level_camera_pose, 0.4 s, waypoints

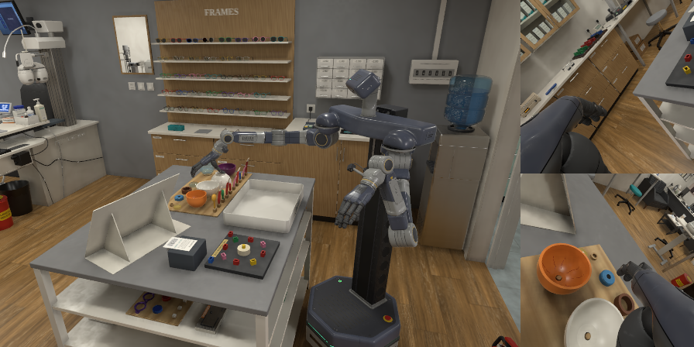R -290 717 1730, 0 100 0, -97 0 -26, 96, tips 15 -36 106, 21 130 107, 4 131 108, -12 131 105, -31 125 83. L 303 625 1080, -17 98 -14, 73 22 65, 96, tips 15 12 123, 21 -106 124, 4 -106 125, -13 -107 122, -28 -104 102. Base. Camera 1688, -1 38 93, 100 2 0
R427679683500600500403500474096t500500500i500500500m500500500r500500500l500500500 L576656520483598486573522565096t500500500i500500500m500500500r500500500l500500500 B500500500

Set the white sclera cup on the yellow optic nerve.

R424690691500600500403500474096
